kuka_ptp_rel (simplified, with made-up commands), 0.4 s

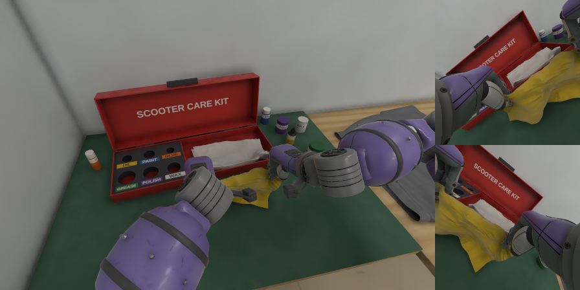R joints 141 48 -90 128 -126 99 -85, 539 -158 93, 20 -7 -98, 92 -33 21, 0, tips 11 52 118, 20 40 122, 2 59 125, -13 47 122. L joints 133 34 -85 102 61 -62 49, 622 9 93, 19 -10 -98, -87 44 -21, 0, tips 13 -39 124, 22 -49 125, 3 -48 126, -13 -47 122. Torso joints 244. Base. Camera 334 192 550, 58 -45 -68, -61 -79 0

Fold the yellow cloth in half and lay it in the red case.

R: PTP_REL {A1 -1.19, A2 -0.31, A3 -0.68, A4 2.55, A5 -1.15, A6 1.15, A7 2.76}
L: PTP_REL {A1 -1.23, A2 1.94, A3 -0.29, A4 3.60, A5 -2.00, A6 -0.13, A7 1.99}
